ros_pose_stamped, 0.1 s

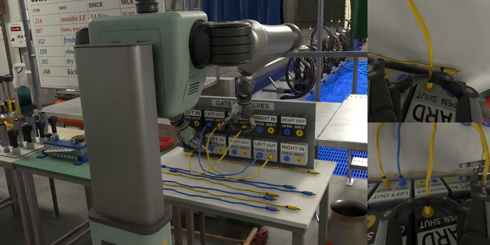R 663 -24 168, 25 20 -95, -10 98 18, 3, tips 0 -13 128, 23 88 140, 0 7 130, -23 88 140. L 666 215 46, 42 -19 -89, 4 98 -19, 3, tips 0 13 129, 23 -91 138, 0 -8 130, -23 -91 138. Base. Camera -842 -633 668, 83 49 -27, 50 -87 -6
right_pose: {position: {x: 0.6625, y: -0.0236, z: 0.1681}, orientation: {x: -0.039, y: 0.986, z: 0.098, w: 0.128}}
right_gripper: {position: 0.0027}
right_thumb: {thumb_x: 0.0000, thumb_y: -0.0129, thumb_z: 0.1284}
right_index: {index_x: 0.0230, index_y: 0.0877, index_z: 0.1405}
right_middle: {middle_x: 0.0000, middle_y: 0.0075, middle_z: 0.1299}
right_ring: {ring_x: -0.0230, ring_y: 0.0884, ring_z: 0.1401}
left_pose: {position: {x: 0.6664, y: 0.2150, z: 0.0461}, orientation: {x: 0.000, y: 0.971, z: -0.097, w: 0.218}}
left_gripper: {position: 0.0035}
left_thumb: {thumb_x: 0.0000, thumb_y: 0.0135, thumb_z: 0.1292}
left_index: {index_x: 0.0230, index_y: -0.0908, index_z: 0.1384}
left_middle: {middle_x: 0.0000, middle_y: -0.0077, middle_z: 0.1302}
left_ring: {ring_x: -0.0230, ring_y: -0.0905, ring_z: 0.1382}
base: {forward: 0.0000, left: 0.0000, turn_left: 0.000}

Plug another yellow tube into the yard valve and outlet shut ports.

right_pose: {position: {x: 0.6562, y: -0.0243, z: 0.1717}, orientation: {x: -0.039, y: 0.986, z: 0.098, w: 0.129}}
right_gripper: {position: 0.0247}
right_thumb: {thumb_x: 0.0000, thumb_y: -0.0229, thumb_z: 0.1284}
right_index: {index_x: 0.0230, index_y: 0.0997, index_z: 0.1325}
right_middle: {middle_x: 0.0000, middle_y: 0.0215, middle_z: 0.1299}
right_ring: {ring_x: -0.0230, ring_y: 0.1024, ring_z: 0.1291}
left_pose: {position: {x: 0.6586, y: 0.2158, z: 0.0494}, orientation: {x: 0.002, y: 0.971, z: -0.096, w: 0.219}}
left_gripper: {position: 0.0248}
left_thumb: {thumb_x: 0.0000, thumb_y: 0.0225, thumb_z: 0.1302}
left_index: {index_x: 0.0230, index_y: -0.1018, index_z: 0.1294}
left_middle: {middle_x: 0.0000, middle_y: -0.0217, middle_z: 0.1302}
left_ring: {ring_x: -0.0230, ring_y: -0.1025, ring_z: 0.1292}
base: {forward: -0.0002, left: 0.0000, turn_left: 0.000}
